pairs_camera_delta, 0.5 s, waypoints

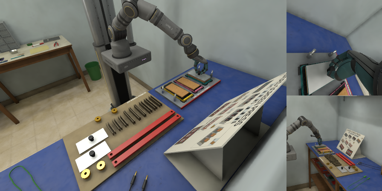R 339 -144 821, 8 76 64, 95 13 -27, 12, tips 13 27 104, 20 51 105, 5 53 105. Base. Camera 1288, -9 -76 -64

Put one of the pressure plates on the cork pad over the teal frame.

position x=+0 y=+3 z=+2 rotation rx=+0.0 ry=+0.0 rz=-0.1 grip=-12 thumb thumb_x=+0 thumb_y=+4 thumb_z=-1 index index_x=+0 index_y=-2 index_z=-1 middle middle_x=+0 middle_y=-2 middle_z=-1 | base forward=+0 left=+0 turn_left=+0.0
